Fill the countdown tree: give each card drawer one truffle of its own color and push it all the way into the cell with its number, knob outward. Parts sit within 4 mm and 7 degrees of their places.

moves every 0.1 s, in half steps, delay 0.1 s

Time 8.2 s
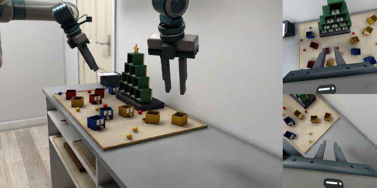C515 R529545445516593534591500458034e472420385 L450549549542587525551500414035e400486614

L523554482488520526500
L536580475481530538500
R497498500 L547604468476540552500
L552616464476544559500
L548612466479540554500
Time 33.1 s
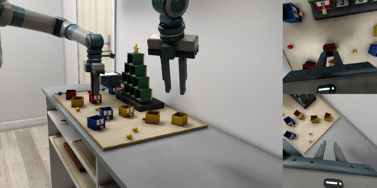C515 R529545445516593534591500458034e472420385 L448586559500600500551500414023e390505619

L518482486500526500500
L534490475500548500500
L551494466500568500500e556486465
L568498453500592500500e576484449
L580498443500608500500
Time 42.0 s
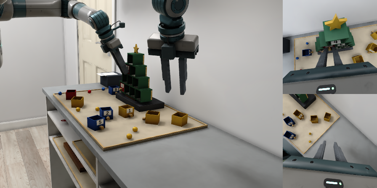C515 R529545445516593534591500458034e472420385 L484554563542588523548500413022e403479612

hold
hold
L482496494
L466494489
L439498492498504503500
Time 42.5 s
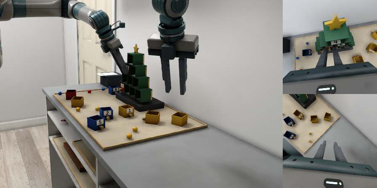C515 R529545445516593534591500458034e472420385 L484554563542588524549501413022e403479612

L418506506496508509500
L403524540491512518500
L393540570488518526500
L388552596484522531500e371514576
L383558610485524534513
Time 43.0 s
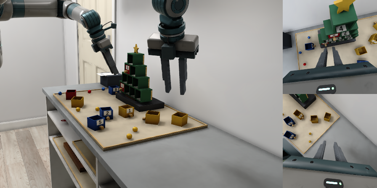C515 R529545444515593534591500458034e472420385 L470556566537591519544501410022e393480619

L379560615485524536500
L379560615485524536500
L381560613487524538500
Re504502505 L385558611488524536500e404514528
L400556597492522531500
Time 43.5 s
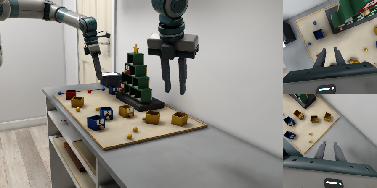C515 R529545445516593534591500458034e472420385 L448568587517598506529500404035e368484631

L418552579494518525500
L444542551497512518500
L467532530
L485520514
hold
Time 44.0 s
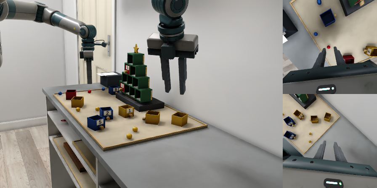C515 R528545445516593534591500458034e472420385 L433577601502600500518500402035e357486633

hold
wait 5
L500498497
hold
hold
hold
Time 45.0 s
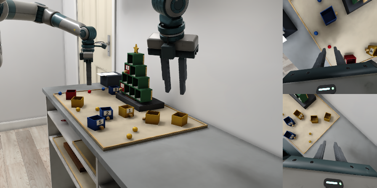C515 R529545445516593534591500458034e472420385 L433579602501600500518500402035e357487633

hold
L498522503499500502500
L498546506
L496564505
L498566503
L497552500500502500500
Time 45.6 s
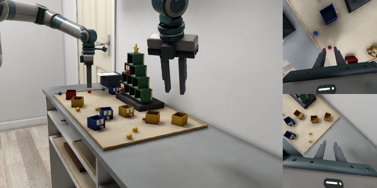C515 R528545445516593534591500458034e472420385 L433584602500600500518500402035e358490633

L497534500
L498516499
hold
hold
L498500499500500500481
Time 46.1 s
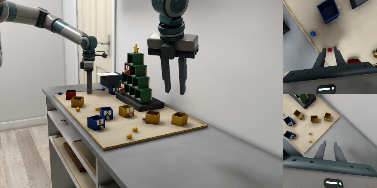C515 R528545445516593534591500458034e472420385 L433591602500600500517500401035e359493633

hold
hold
hold
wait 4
L497482500
L497464498e502478501
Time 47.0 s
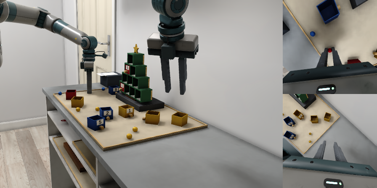C515 R529545445516593534591500458034e472420385 L433591602499600500517500401019e360493633

L491438488
L482422471
L463426442
L445444414501502498500
L428468389
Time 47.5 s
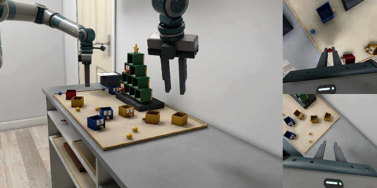C515 R528545445516593534591500458034e472420385 L430580597500600500517500401019e357488633

L419484377e507500498
L426496385500502500500e518502496
L438502403
L456506435
L473508460
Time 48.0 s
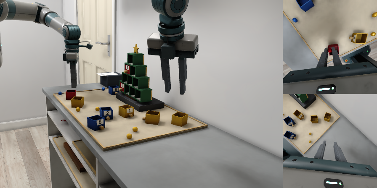C515 R528545445516593534591500458034e472420385 L417578577501600501516501401019e358487633

hold
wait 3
L498500499
hold
hold
L500506500
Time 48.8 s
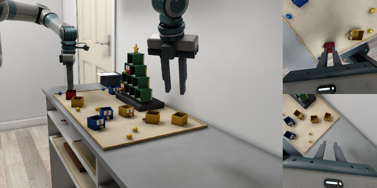C515 R529545445516593534591500458034e472420385 L415579573500600500516500401019e359489633

L502516501499502502500
L502530501
L500542503
L499548502500500500500
L497546500
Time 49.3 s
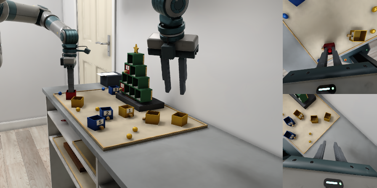C515 R529545445516593534591500458034e472420385 L416583574499600500515500401019e360491633

L498538499
L498526499
L498516499
L498508499501500498503
hold
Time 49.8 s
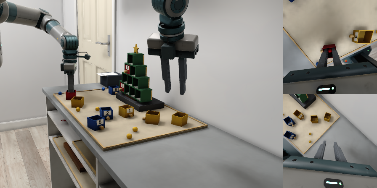C515 R529545445516593534591500458034e472420385 L416590574500600500515500401019e361495632

L498498499
L497486500
L497476500
L499474502
L498480499500500500504
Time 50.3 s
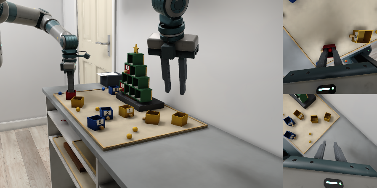C515 R529545445516593534591500458034e472420385 L416588574500600500515500401022e360495632

hold
L498492499
L500488500
L501480498500498500500e504486501
L513478492500488500500e520482497
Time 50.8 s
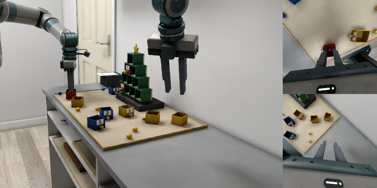C515 R529545445516593534591500458034e472420385 L416586574500600500515500401024e360494632

L529482484500474500500
L553490472500452500500
L577494460500430500500
L604498445500406500500
L624498435500388500500e627526447
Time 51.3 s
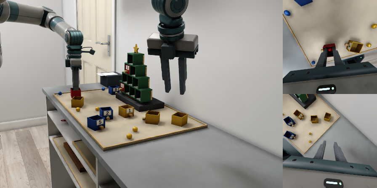C515 R528545445516593534591500458034e472420385 L424583570500600500540500408024e367492631

L640498427498376499500e635524436
L644498425501374498500
L634498428501380498500
L621498435501392498500
L596502449500412497500
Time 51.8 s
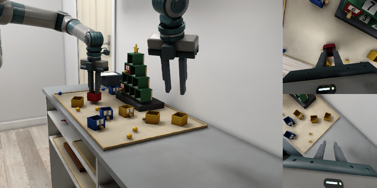C515 R529545445516593534591500458034e472420385 L450583557499600500593501462024e392497619

L572510461500432497500
L545514476500456497500
L525516486500474497495
hold
hold
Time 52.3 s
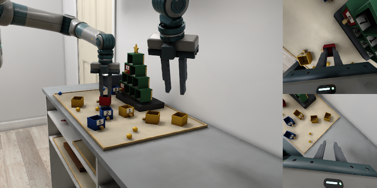C515 R529545445516593534591500458034e472420385 L462586550500600500600500499018e403501610

L500502500
hold
hold
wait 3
L496498502
hold
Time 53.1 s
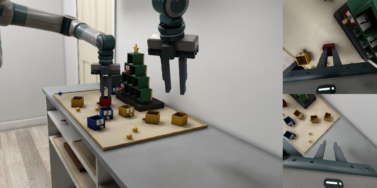C515 R529545445516593534591500458034e472420385 L462586550500600500600500500019e404502610

hold
L496486502
L497474500
L497458500e503472502
L497450500502502501500
L492452501504512501500
L487464500510526500500
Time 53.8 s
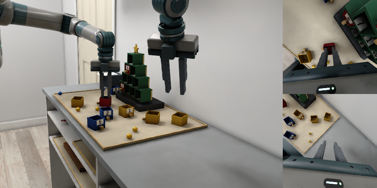C515 R529545445516593534591500458034e472420385 L462582550500600500600500500019e404499611

L474478501517552498500
L464490501525578494500
L453498502533602490500e506468499
L446500502536618482510e494468508
L444500501536628475500e480472517
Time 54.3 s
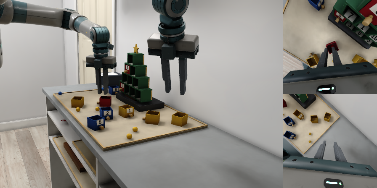C515 R529545445515593534591500458034e472420385 L458578551504599511594499467019e405494610

L443502500533632470500e458482533
L443502500525630466500e429490552
L447508498519624464500e405498566
L461516496511604468500e402508564
L478528496508582473500
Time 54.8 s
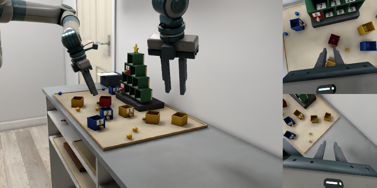C515 R529545445515593534591500459034e472420385 L448579551536592514538500407029e396490617

L494532495503554482500
L502530497
L506520499
hold
L500504500
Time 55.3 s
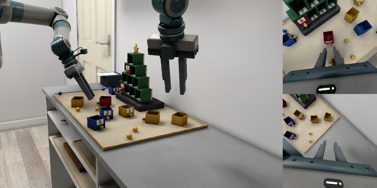C515 R529545445516593534591500458034e472420385 L446584550550587501501501400029e385494623

hold
hold
hold
L510510500500502500500
L523522500498504499500
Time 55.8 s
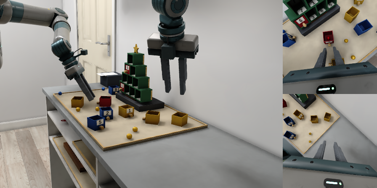C515 R529545445516593534591500458034e472420385 L447584550550587501501500400029e385494623

L533530500
L533530500e516514489
L524522501
hold
L504506501
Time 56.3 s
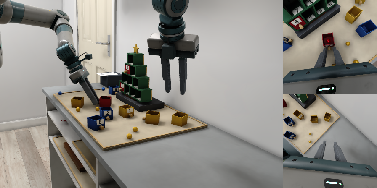C515 R529545445516593534591500458034e472420385 L452589550550587499499500400029e387496622

hold
hold
L499498502500500500472
hold
hold
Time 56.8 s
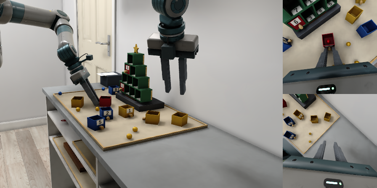C515 R529545445516593534591500458034e472420385 L453590550550587499499500400012e388497622

L498498499
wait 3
L497484500
L497466500
L502440501500494500500e503458502
L504426501500488500500e512448497
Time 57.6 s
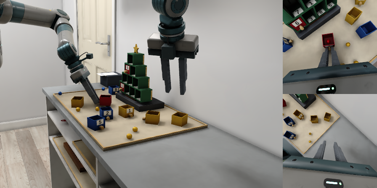C515 R529545445516593534591500458034e472420385 L453588550550587499499500400012e388496622

L513432502500478500500e525460486
L522454501501466498500e542480477
L533476502501454498500e558502466
L542490504501444498500e570520453
L545498504501440498500e573526450
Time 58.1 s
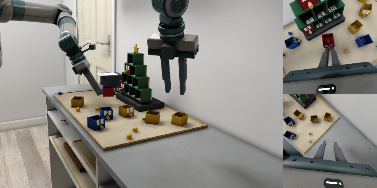C515 R529545445516593534591500458034e472420385 L456578551549587508517500402012e392490619

L545500506501444498500e568526446
L546502512501454498500e554520455
L548502516501466498500e538510469
L541500518501478498500
L531500516
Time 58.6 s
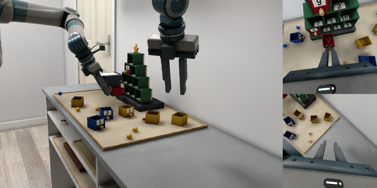C515 R529545445516593534591500458034e472420385 L466578553544586524548500412012e404493611

L519496512
hold
hold
hold
hold
L503498502497500500500
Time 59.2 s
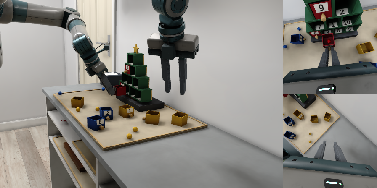C515 R529545445516593534591500458034e472420385 L469578554544586526551500414012e406493610

L510500507
L517498510
L525498516
L534498521
L544498528e500494500
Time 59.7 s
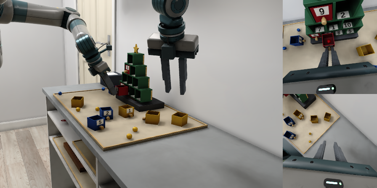C515 R529545445516593534591500458034e472420385 L472578556543587525551500414012e405493610

L550500533e504490498
L553500532
L546500529
L536498522
L522496514
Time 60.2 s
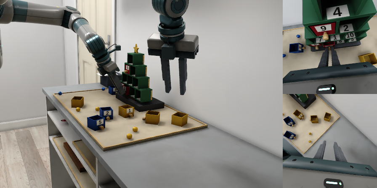C515 R529545445516593534591500458034e472420385 L482579561543587525551500414012e406492610

L511498508498500499510
hold
L500498503500500500500
hold
hold
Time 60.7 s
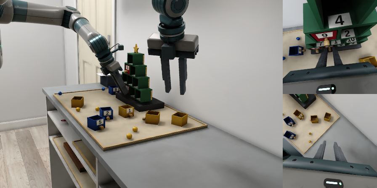C515 R529545445516593534591500458034e472420385 L484579563543587525551499414022e406492610

hold
L483496492
L464492481500502500500
L436490462496506505500e494492505
L412488441493510512500
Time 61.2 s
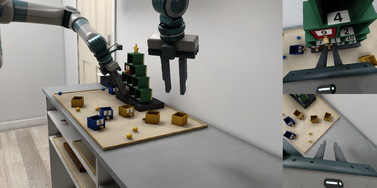C515 R529545445515593534591500458034e472420385 L482578561543587525550500413022e406492610

L390490423488518523500
L376492409485524534500e499484502
L367494398482530541500e506480495
L361494391482532547513e518480486
L358494389484534548500e528484476
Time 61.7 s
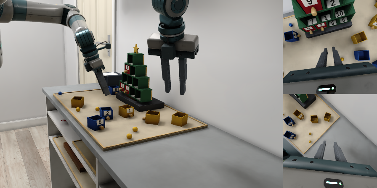C515 R529545445515593534591500458034e472420385 L461577546531594513539500408024e405489611

L361494391486532549500e536492469
L378500406488530543500e536500465
L399506424491524536500
L431512448494516525500
L458514469
